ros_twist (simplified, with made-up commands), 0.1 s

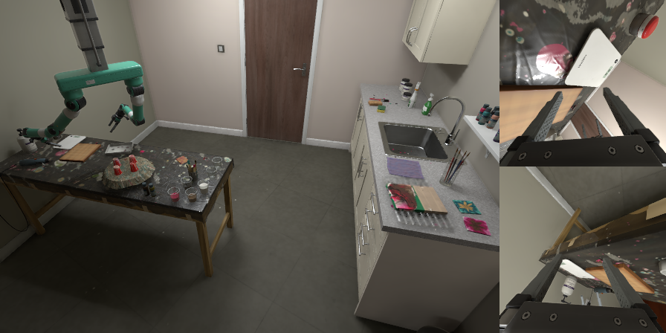R 412 -1 90, 31 61 -73, -95 17 -27, 80. L 404 406 108, 42 -58 -70, 84 -4 54, 80. Base. Camera -2086 302 1225, 65 -48 -58, -60 -80 -1

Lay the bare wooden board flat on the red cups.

right_twist: {linear: {x: -0.105, y: 0.146, z: -0.042}, angular: {x: 0.00, y: 0.33, z: -0.07}}
right_gripper: {position: 0.080}
left_twist: {linear: {x: -0.238, y: 0.087, z: -0.090}, angular: {x: -0.05, y: 0.99, z: 0.37}}
left_gripper: {position: 0.080}
cmd_vel: {linear: {x: 0.000, y: 0.000}, angular: {z: 0.00}}
